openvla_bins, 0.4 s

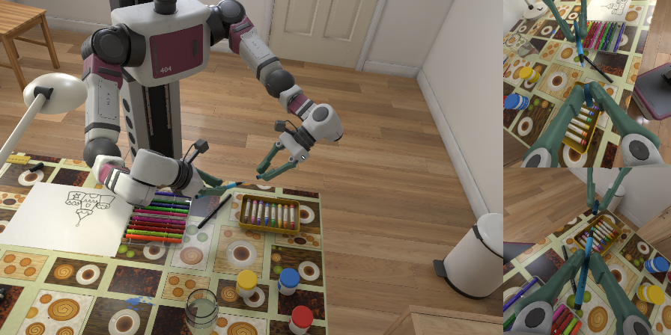R -85 49 934, 61 25 75, 46 66 -59, 8. L 35 14 988, -74 66 15, -46 -66 59, 10. Camera 1591, 10 -70 -70

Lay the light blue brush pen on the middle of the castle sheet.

120 128 129 128 129 129 0 121 130 131 128 127 127 0
